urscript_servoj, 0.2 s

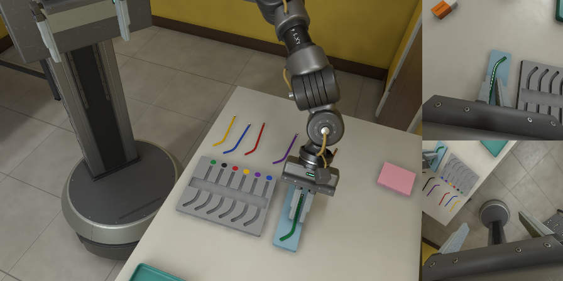R joints 158 1 -138 102 -29 59 -166, 451 -72 1187, 0 0 -100, 0 -100 0, 110. L joints 91 17 -127 48 -28 29 88, 755 200 826, 29 -40 -87, -81 -59 1, 12. Torso joints 686. Camera 1006 -189 1514, -57 37 -73, 54 84 0
servoj([2.7622, 0.0130, -2.4092, 1.7802, -0.5141, 1.0215, -2.8988]) # right
rq_move(0) # right
servoj([1.5811, 0.3049, -2.2187, 0.8441, -0.4942, 0.5106, 1.5386]) # left
rq_move(227) # left
set_torso([0.686])

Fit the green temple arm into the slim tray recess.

servoj([2.7627, 0.0133, -2.4087, 1.7811, -0.5141, 1.0212, -2.8981]) # right
servoj([1.6025, 0.3130, -2.2135, 0.8646, -0.5093, 0.5097, 1.5407]) # left
rq_move(218) # left
